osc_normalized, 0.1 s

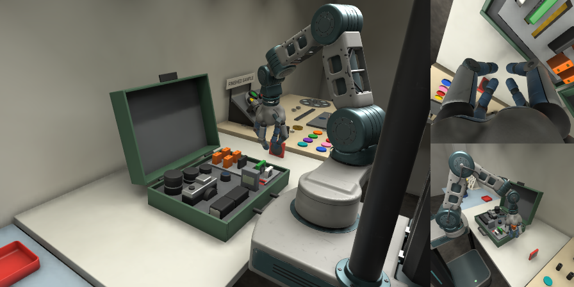R 375 -354 118, -1 -18 -98, 100 -5 0, 31, tips 0 -25 157, 25 0 157, 0 25 158, -25 0 158. Base. Camera -92 680 563, 53 -76 -38, -81 -58 4

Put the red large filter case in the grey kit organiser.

[0.018, -0.085, -0.005, 0.027, 0.018, 0.102, 0.61, 0.000, 0.000, 0.000, 0.000, 0.000, 0.000, 0.000, 0.000, 0.000, 0.000, 0.000, 0.000, 0.000, 0.000, 0.000]
